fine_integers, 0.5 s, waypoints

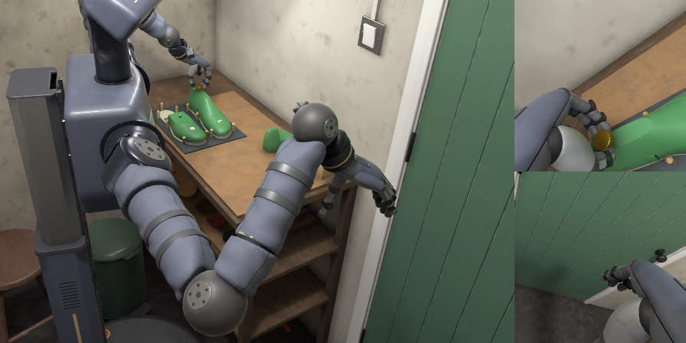R 449 -377 320, 0 0 -100, 100 0 0, 96, tips 15 -12 123, 21 106 124, 4 106 125, -13 107 122, -28 104 102. L 337 603 113, -1 0 -100, -92 -39 1, 19, tips 16 -30 124, 24 -64 125, 6 -63 125, -10 -41 57, -21 -41 52. Base. Camera 42 -1061 925, 25 78 -57, 96 -27 5
44865,-37683,32041,22221,22203,0,9600,1493,-1205,12306,2111,10566,12424,395,10633,12532,-1255,10669,12163,-2815,10436,10223,33650,60327,11333,26134,-17367,-114,1864,1580,-2980,12391,2407,-6362,12514,640,-6325,12454,-956,-4085,5744,-2140,-4135,5160,0,0,0

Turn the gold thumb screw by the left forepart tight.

44845,-37681,32062,22220,22205,1,9600,1492,-1200,12307,2112,10562,12425,393,10631,12533,-1256,10666,12164,-2816,10434,10224,33684,60419,11345,23554,-20805,23,472,1576,-3859,12193,2256,-5860,12413,640,-5907,12367,-1045,-4106,5716,-2152,-4155,5040,1,1,1
